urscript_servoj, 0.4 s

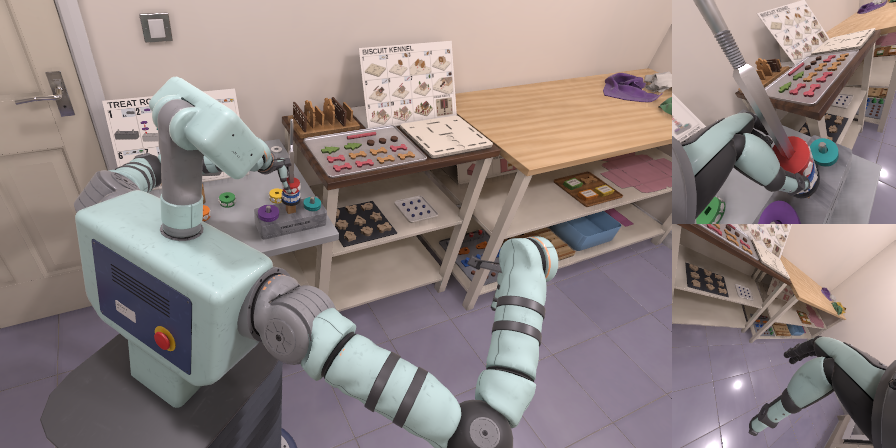R joints -10 83 41 109 110 -90 39, 430 -499 267, 0 0 -100, 100 0 0, 81, tips 13 -10 103, 18 89 104, 3 90 105. L joints 58 50 -40 112 63 -99 125, 586 152 159, 20 -37 -91, -89 -46 0, 35, tips 12 -7 105, 12 -72 106, 6 -37 56. Torso joints 188. Base. Camera -288 -478 942, 67 35 -65, 52 -85 8
servoj([-0.1711, 1.4557, 0.7242, 1.8976, 1.9203, -1.5654, 0.6795]) # right
rq_move(0) # right
set_thumb([0.013, -0.010, 0.103]) # right
set_index([0.018, 0.089, 0.104]) # right
set_middle([0.003, 0.090, 0.105]) # right
servoj([1.0061, 0.8735, -0.7008, 1.9478, 1.1058, -1.7282, 2.1854]) # left
rq_move(143) # left
set_thumb([0.012, -0.007, 0.105]) # left
set_index([0.012, -0.072, 0.106]) # left
set_middle([0.006, -0.037, 0.056]) # left
set_torso([0.188])
set_base([0.000, 0.000, 0.0000])

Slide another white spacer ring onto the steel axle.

rq_move(65) # left
set_thumb([0.012, 0.011, 0.103]) # left
set_index([0.012, -0.089, 0.104]) # left
set_middle([0.006, -0.037, 0.062]) # left
set_base([0.000, 0.000, -0.0004])
